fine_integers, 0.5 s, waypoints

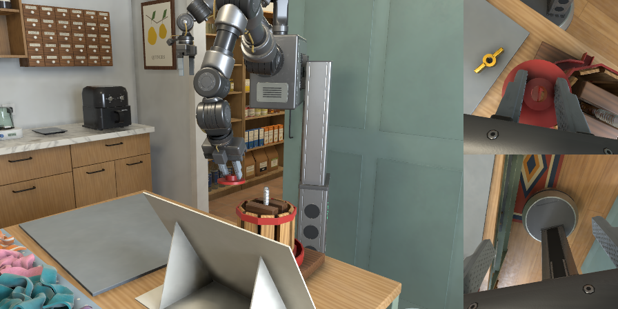R 448 -11 521, 0 0 -100, 0 -100 0, 110. L 75 590 253, -9 -48 -87, -99 14 3, 31. Base. Camera -219 1647 563, 26 -94 -22, -96 -27 0
44826,-1058,52110,-31406,-13,-43,11000,7520,59033,25347,17808,-20299,4368,3122,0,0,0

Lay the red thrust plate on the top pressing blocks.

44776,-970,52134,-31408,-16,-52,11000,-3108,62489,27069,14643,-21464,4586,0,-11,0,4
